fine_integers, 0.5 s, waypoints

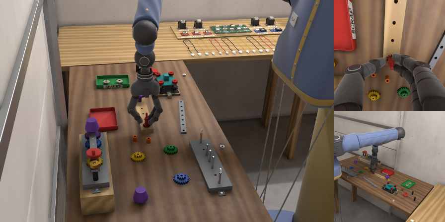R 695 -104 57, 0 -1 -100, -100 -2 0, 17, tips 0 -22 176, 15 16 178, -15 19 178. Base. Camera 884 1310 915, -17 -85 -50, -98 18 2
69471,-10410,5679,22319,-21970,73,1718,0,-2198,17628,1517,1633,17845,-1517,1906,17798,0,0,0

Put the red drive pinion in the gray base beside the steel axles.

69471,-10404,5692,22320,-21975,73,35,0,-1384,17628,1517,673,17808,-1517,919,17809,-1,2,0
